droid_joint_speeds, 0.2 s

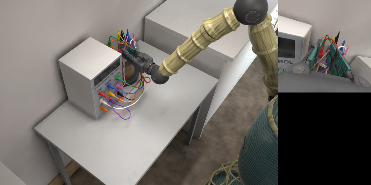R joints 151 -4 10 118 -133 -62 -25, 839 -236 283, 86 -50 -8, -50 -87 1, 25. Torso joints 459. Base. Camera 456 805 1283, 19 -62 -76, -95 -31 2

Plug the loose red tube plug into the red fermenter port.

[0.54, 0.12, 0.15, 0.24, 0.53, 0.59, -0.53, 0.46, 0.002, 0.000, 0.000, 0.00]
